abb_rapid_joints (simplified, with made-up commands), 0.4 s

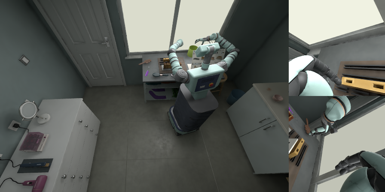R joints 69 82 -36 99 -91 60 135, 589 -259 1064, 38 12 -92, 49 82 30, 72, tips 13 -3 105, 17 81 105, 4 82 105. L joints 113 25 -96 56 -131 97 -117, 671 53 943, -6 -2 -100, -79 -61 6, 13, tips 13 -21 105, 13 -57 105, 6 -37 62. Torso joints 181. Base. Camera -639 758 1996, 56 -11 -82, -25 -97 -4
T_ROB_R: MoveAbsJ [69.1,81.8,-35.6,99.5,-90.9,59.9,134.7], v10, fine, tool0;
T_ROB_R: g_MoveTo 72.3;
T_ROB_R: Set_thumb [12.7,-3.3,104.7];
T_ROB_R: Set_index [17.3,81.4,105.5];
T_ROB_R: Set_middle [3.6,81.7,105.4];
T_ROB_L: MoveAbsJ [113.1,25.2,-95.9,55.7,-130.7,97.3,-116.7], v10, fine, tool0;
T_ROB_L: g_MoveTo 13.0;
T_ROB_L: Set_thumb [12.6,-21.4,104.5];
T_ROB_L: Set_index [12.7,-57.1,105.1];
T_ROB_L: Set_middle [5.5,-36.9,61.9];
Set_torso [180.9];
Set_base [0.0,0.0,0.0];

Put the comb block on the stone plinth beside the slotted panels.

T_ROB_R: g_MoveTo 72.4;
T_ROB_R: Set_thumb [12.7,-3.2,104.7];
T_ROB_R: Set_index [17.2,81.6,105.4];
T_ROB_R: Set_middle [3.7,81.4,105.4];
T_ROB_L: MoveAbsJ [113.1,25.2,-95.9,55.7,-130.8,97.4,-116.7], v10, fine, tool0;
T_ROB_L: g_MoveTo 78.8;
T_ROB_L: Set_thumb [12.5,10.0,103.5];
T_ROB_L: Set_index [17.2,-88.0,104.8];
T_ROB_L: Set_middle [2.6,-81.6,105.7];
Set_base [0.0,-0.1,0.0];
